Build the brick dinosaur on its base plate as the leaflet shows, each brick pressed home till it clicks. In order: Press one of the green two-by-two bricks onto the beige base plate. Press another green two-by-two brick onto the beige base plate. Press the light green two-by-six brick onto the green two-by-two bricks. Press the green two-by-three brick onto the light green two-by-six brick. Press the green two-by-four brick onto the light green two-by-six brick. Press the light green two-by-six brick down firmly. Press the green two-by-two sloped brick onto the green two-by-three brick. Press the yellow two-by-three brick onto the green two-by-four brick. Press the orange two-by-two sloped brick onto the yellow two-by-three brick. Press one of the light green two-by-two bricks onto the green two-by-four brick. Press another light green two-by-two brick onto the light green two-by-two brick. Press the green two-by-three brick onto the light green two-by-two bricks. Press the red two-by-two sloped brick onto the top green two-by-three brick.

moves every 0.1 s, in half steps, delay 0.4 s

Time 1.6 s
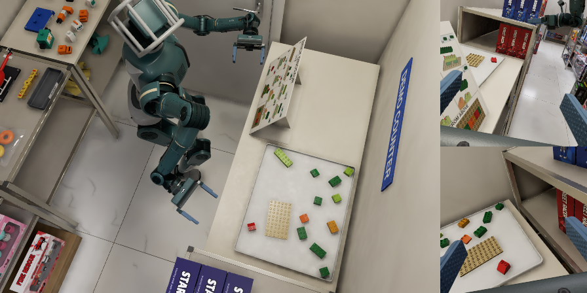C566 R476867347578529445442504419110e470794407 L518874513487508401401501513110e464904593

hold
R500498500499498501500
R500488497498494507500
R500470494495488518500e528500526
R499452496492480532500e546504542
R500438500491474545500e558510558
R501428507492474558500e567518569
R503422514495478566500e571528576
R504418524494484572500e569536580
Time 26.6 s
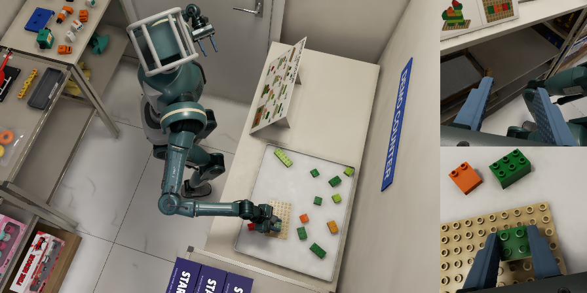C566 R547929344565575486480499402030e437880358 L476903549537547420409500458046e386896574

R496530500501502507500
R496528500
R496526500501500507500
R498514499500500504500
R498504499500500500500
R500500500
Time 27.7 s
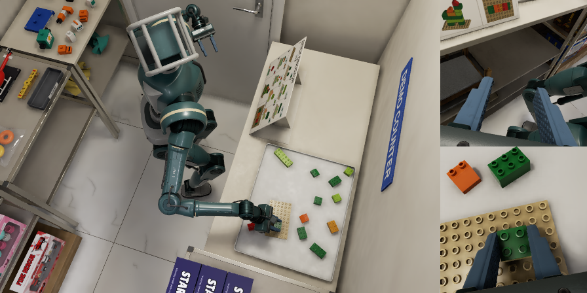C566 R547930344565575486479499402030e437881358 L476903549537547420409500458046e386896574

hold
hold
hold
hold
R508474506
R522450514500502500500
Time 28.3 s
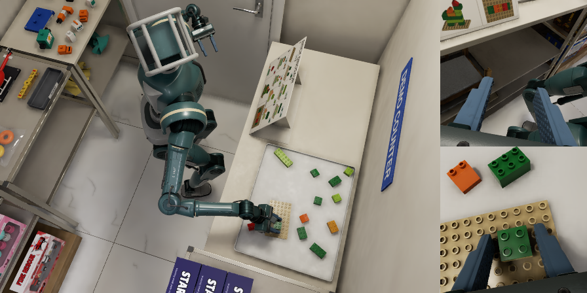C566 R547930344565575486479499402045e437880358 L476903549537547420409500458046e386896574

R551450528499504497500e545482482
R575466543499506497500
R587480550499506497500
R587486550499506497500
R579494544500508496500
R569498538500508496500
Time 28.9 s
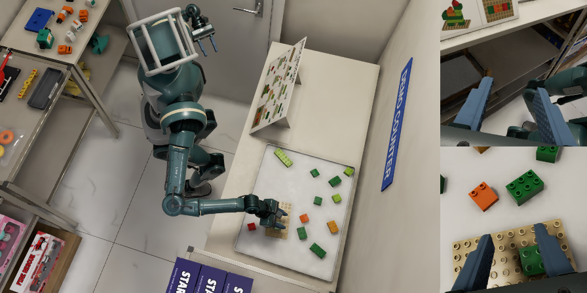C566 R555922348565574484477499403045e442878356 L476903549537547420409500458046e386896574

R566502534501506498500e567528522
R572506539501504498500e569562542
R577512548500504496500
R569516542500504496500
R551518533
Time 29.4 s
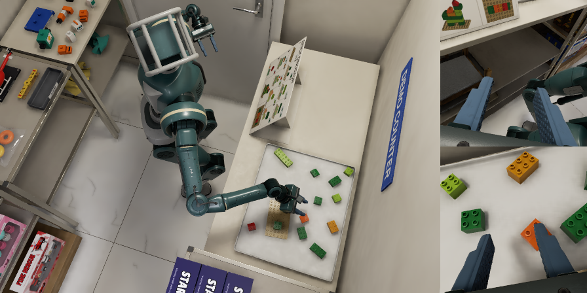C566 R576920360566572479471499404045e465873354 L476903549537547420409500458046e386896574

R527512518
hold
hold
hold
R500516500500502500500
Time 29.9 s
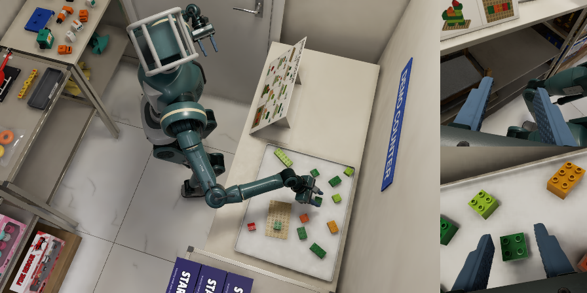C566 R593923371567571478468500405045e482887366 L476903549537547420409500458046e386896574

R502534501
R502540501
R500534500
R499522502
R498508499
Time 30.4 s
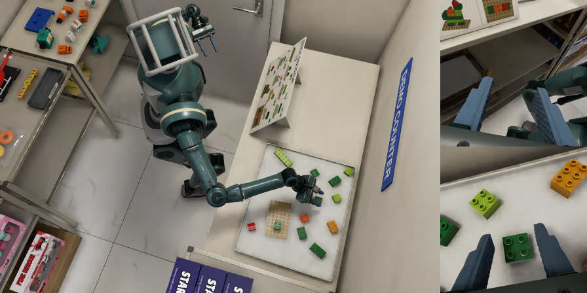C566 R593926371567571477467500406045e483889367 L476903549537547420409500458046e386896574

hold
R500498500498500499460
R500498500500500500460
R500500500500500500460
hold
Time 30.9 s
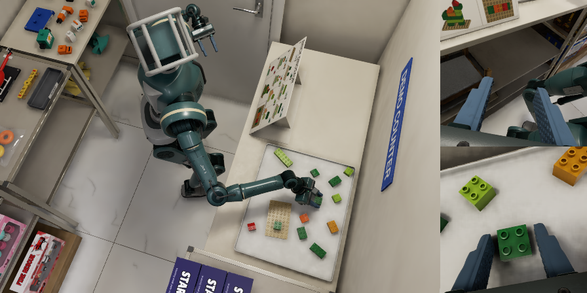C566 R593932371567571477467500406045e482891369 L476903549537547420409500458046e386896574

hold
hold
R486474498
R466452492500498500500
R436452482500494500500
R414468477500492500500e423420431
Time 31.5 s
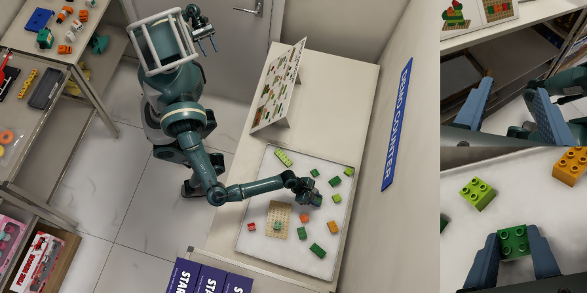C566 R593932371567571476467500406030e482891369 L476903549537547420409500458046e386896574

R415482481500492500500e424416439
R425492488502492501500e432452467
R429500489502494501500e422504493
R416506484500494500500e401540513
R406510475497492501500e391540521
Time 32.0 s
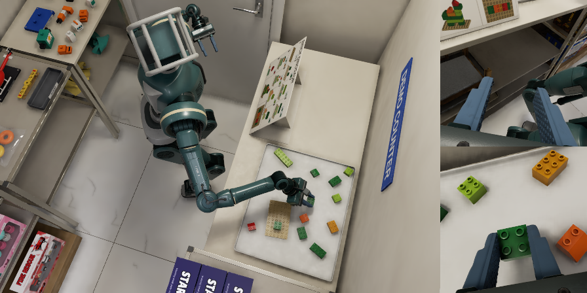C566 R581923367568570478470500405030e471881358 L476903549537547420409500458046e386896574

R417516476e404522520
R438520482500496500500
R467516490
hold
hold
